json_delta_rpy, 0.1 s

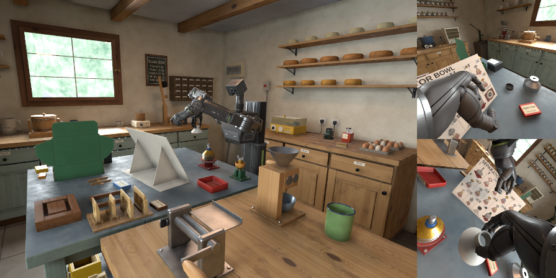R 462 82 251, -1 -1 -100, 96 28 -1, 28, tips 13 19 104, 20 59 105, 5 60 105, -8 36 47, -18 35 43. L 618 141 282, -15 -57 -81, -97 26 0, 25, tips 13 -13 90, 14 -66 91, 5 -37 62, -8 -34 55, -18 -33 50. Base. Camera 1191 1489 491, -49 -85 -20, -87 50 2

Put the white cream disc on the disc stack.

{"right": {"position": {"x": -4.3, "y": 21.5, "z": -7.0}, "rotation": {"roll": -0.2, "pitch": -0.1, "yaw": 0.4}, "grip": 0.16}}
